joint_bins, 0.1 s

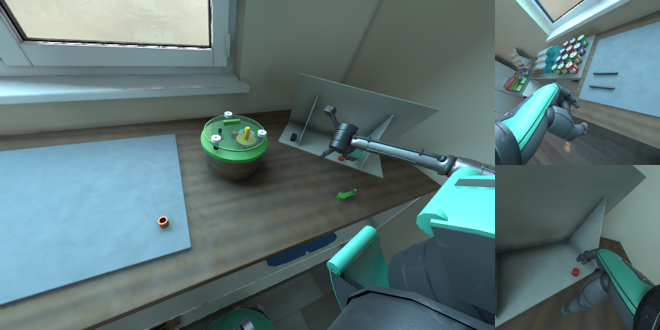R joints 106 108 -113 114 27 -81 136, 368 -654 52, 36 -29 -89, -33 -93 17, 95, tips 15 -8 124, 24 101 125, 6 104 125, -10 40 66, -21 39 60. L joints -2 63 47 135 58 -107 45, 389 429 211, -1 -1 -100, -86 -51 1, 21, tips 15 -22 125, 15 -72 125, 7 -43 74, -10 -40 66, -22 -39 60. Torso joints 181. Base. Head -35 35. Camera 161 -50 448, 54 -47 -70, -56 -82 12

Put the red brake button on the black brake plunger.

128 129 134 123 138 131 109 189 128 129 128 128 126 128 128 126 128 128 128 128 128 128 128 128 128 128 128 128 128 128 54 128 128 128 128 128 128 128 128 128 128 128 128 128 128 128 128 128 128 128 128 128
